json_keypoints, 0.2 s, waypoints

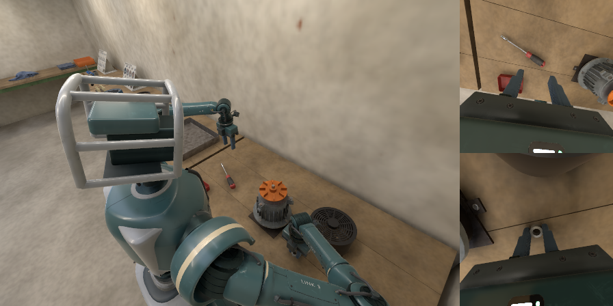R 379 -220 15, 0 1 -100, 0 -100 -1, 24. L 477 276 257, 1 -1 -100, 0 -100 1, 50. Base. Camera -29 -423 869, 46 64 -61, 76 -64 -10
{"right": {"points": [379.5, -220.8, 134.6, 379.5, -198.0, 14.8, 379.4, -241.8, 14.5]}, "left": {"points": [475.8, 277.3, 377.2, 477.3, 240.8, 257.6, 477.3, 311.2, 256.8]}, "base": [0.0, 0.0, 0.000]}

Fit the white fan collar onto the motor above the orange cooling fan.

{"right": {"points": [379.4, -220.8, 151.1, 379.4, -209.9, 31.2, 379.4, -229.9, 31.1]}}
